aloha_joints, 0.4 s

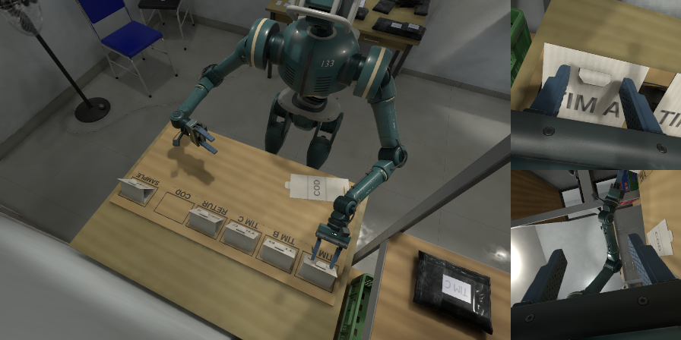R joints 2 47 -2 93 136 -71 3, 437 -252 218, 27 96 0, 0 0 -100, 70. L joints 28 37 -36 85 10 -39 42, 642 292 94, 86 0 -51, 1 -100 1, 56. Torso joints 453. Base. Camera 929 168 1050, -47 -22 -85, -42 91 0
[0.488, 0.639, -0.623, 1.489, 0.167, -0.682, 0.739, 0.51, 0.042, 0.816, -0.034, 1.616, 2.377, -1.237, 0.050, 0.64, 0.453, 0.000, 0.000, 0.000]

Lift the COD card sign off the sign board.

[0.340, 0.805, -0.611, 1.825, 0.213, -0.786, 0.784, 0.95, 0.042, 0.815, -0.034, 1.614, 2.376, -1.237, 0.048, 0.64, 0.453, 0.000, 0.000, 0.000]
